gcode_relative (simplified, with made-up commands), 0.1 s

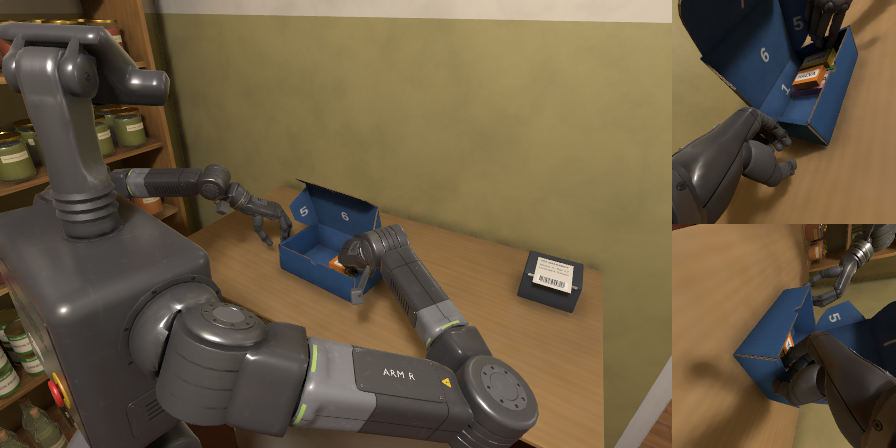R 498 -74 930, 62 5 -79, -10 99 -2, 8, tips 17 34 125, 22 57 126, 1 56 125, -12 50 119, -27 52 109. L 460 200 921, 14 -11 -98, -77 62 -18, 20, tips 15 -29 124, 21 -64 126, 4 -65 125, -13 -66 122, -28 -68 109. Base. Camera -101 -500 1469, 66 57 -49, 66 -75 1

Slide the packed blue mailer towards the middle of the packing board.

T1 G91 G1 X0.3 Y-0.5 Z-0.6 A0.0 B-0.4 C0.1 S11.5
T1 M100 (thumb) -0.1 -1.1 -0.1
T1 M100 (index) 0.0 1.0 0.0
T1 M100 (middle) -0.3 1.6 0.4
T1 M100 (little) 0.0 1.7 0.0
T2 G91 G1 X-1.2 Y-2.5 Z-0.3 A0.0 B0.0 C0.0 S20.0
